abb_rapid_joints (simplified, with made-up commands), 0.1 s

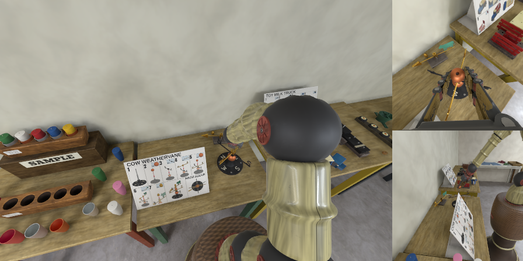R joints 19 -9 46 109 -80 17 -76, 516 -247 1008, 38 -43 -82, -74 -67 1, 37. Torso joints 250. Base. Camera 50 163 1741, 64 -23 -74, -33 -94 0
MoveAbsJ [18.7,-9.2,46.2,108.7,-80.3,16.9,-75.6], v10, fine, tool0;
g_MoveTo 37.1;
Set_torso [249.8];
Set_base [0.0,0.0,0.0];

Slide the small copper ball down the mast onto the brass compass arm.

MoveAbsJ [18.6,-11.4,56.3,102.9,-87.3,16.7,-68.3], v500, fine, tool0;
g_MoveTo 26.8;
Set_base [0.1,0.1,0.0];
